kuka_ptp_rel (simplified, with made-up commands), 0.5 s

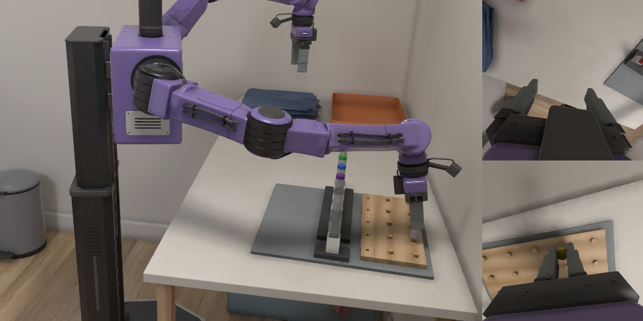R joints 79 41 98 54 51 90 5, 676 -384 876, 20 -6 -98, -31 -95 0, 20. L joints 143 43 48 97 -22 -103 70, 502 241 1102, 0 0 -100, 0 -100 0, 94. Torso joints 736. Base. Camera 115 -1522 1506, 11 92 -38, 99 -11 4

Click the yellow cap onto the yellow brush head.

R: PTP_REL {A1 5.15, A2 4.95, A3 -0.48, A4 18.92, A5 -4.13, A6 10.21, A7 8.96}
R: GRIP(0.0)
L: PTP_REL {A1 0.06, A2 -0.08, A3 0.02, A4 -0.18, A5 0.20, A6 -0.18, A7 -0.01}
SET_torso({t1 -1.3})
